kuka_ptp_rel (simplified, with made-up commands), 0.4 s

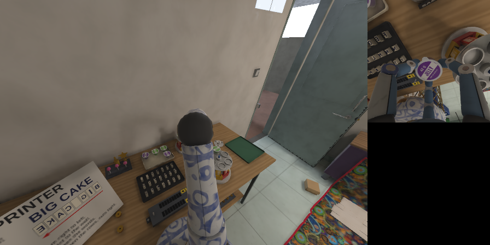R joints 12 26 -24 103 13 53 101, 449 -229 160, 1 0 -100, -79 -61 -1, 41, tips 0 -28 146, 25 15 146, -24 14 146. Torso joints 525. Base. Camera 17 107 770, 73 -42 -55, -50 -87 0

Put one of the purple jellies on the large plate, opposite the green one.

PTP_REL {A1 6.50, A2 -4.25, A3 -7.99, A4 2.17, A5 0.70, A6 3.43, A7 5.49}
GRIP(26.0)
